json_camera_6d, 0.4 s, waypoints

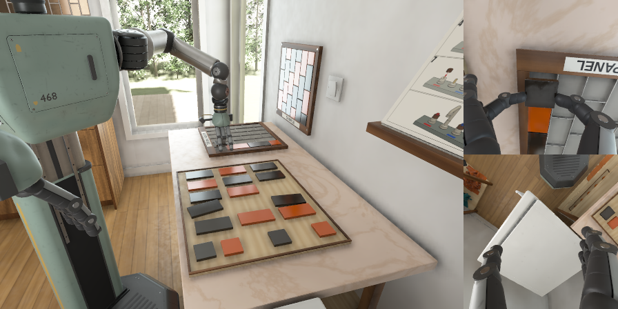R -238 114 292, 0 90 44, 50 -38 78, 126, tips 0 -75 145, 23 74 147, 0 74 147, -23 74 147. L -48 -53 1194, 1 91 40, -25 -39 89, 42, tips 0 31 130, 23 -99 132, 0 -29 131, -23 -100 132. Base. Camera 520, 0 -90 -44
{"right": {"position": [-0.238, 0.114, 0.292], "rotation": [-0.866, -0.219, 0.450, 0.500, -0.378, 0.779], "gripper": 0.126, "thumb": [0.000, -0.075, 0.145], "index": [0.023, 0.074, 0.147], "middle": [0.000, 0.074, 0.147], "ring": [-0.023, 0.074, 0.147]}, "left": {"position": [-0.048, -0.053, 1.194], "rotation": [-0.969, 0.109, -0.224, -0.249, -0.389, 0.887], "gripper": 0.042, "thumb": [0.000, 0.031, 0.130], "index": [0.023, -0.099, 0.132], "middle": [0.000, -0.029, 0.131], "ring": [-0.023, -0.100, 0.132]}, "base": [0.000, 0.000, 0.000]}

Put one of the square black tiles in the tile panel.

{"right": {"position": [-0.238, 0.115, 0.292], "rotation": [-0.866, -0.218, 0.450, 0.500, -0.379, 0.779], "gripper": 0.126, "thumb": [0.000, -0.075, 0.145], "index": [0.023, 0.074, 0.147], "middle": [0.000, 0.074, 0.147], "ring": [-0.023, 0.074, 0.147]}, "left": {"position": [-0.050, -0.039, 1.203], "rotation": [-0.969, 0.112, -0.222, -0.249, -0.397, 0.884], "gripper": 0.028, "thumb": [0.000, 0.020, 0.126], "index": [0.023, -0.100, 0.131], "middle": [0.000, -0.011, 0.124], "ring": [-0.023, -0.101, 0.130]}, "base": [0.000, 0.000, -0.001]}
